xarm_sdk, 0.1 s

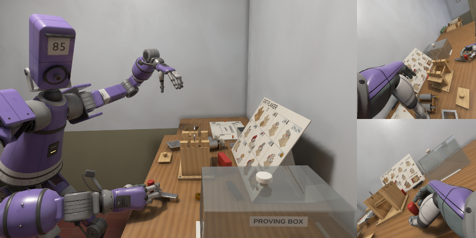R 577 -101 45, 7 95 -31, 100 -5 8, 38, tips 15 21 124, 24 73 125, 6 73 125, -10 41 63. L 489 340 318, 19 -8 -98, -89 42 -21, 96, tips 15 12 123, 21 -106 124, 4 -106 125, -13 -107 122. Base. Camera 902 -658 437, -34 91 -25, 94 34 -6
right.set_servo_cartesian([576.9, -100.7, 45.3, 165.2, -71.5, 101.4])
right.set_gripper_position(333)
right.move_thumb(14.8, 20.6, 123.9)
right.move_index(23.7, 73.4, 125.3)
right.move_middle(6.1, 72.9, 125.4)
right.move_ring(-9.8, 40.9, 63.2)
left.set_servo_cartesian([489.2, 339.6, 318.4, -168.1, 0.3, -115.1])
left.set_gripper_position(850)
left.move_thumb(15.1, 12.0, 123.1)
left.move_index(21.1, -105.7, 124.2)
left.move_middle(4.0, -106.2, 125.3)
left.move_ring(-12.5, -106.9, 121.5)
base.move(0.0, 0.0, 0.0)

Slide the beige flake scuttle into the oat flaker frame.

right.set_servo_cartesian([576.5, -102.2, 46.8, 165.3, -71.5, 101.4])
right.set_gripper_position(339)
right.move_thumb(14.5, 20.4, 123.9)
right.move_index(23.6, 73.2, 125.3)
right.move_middle(6.3, 73.3, 125.3)
right.move_ring(-9.9, 40.7, 65.0)
left.set_servo_cartesian([489.3, 339.5, 318.3, -168.1, 0.3, -115.1])
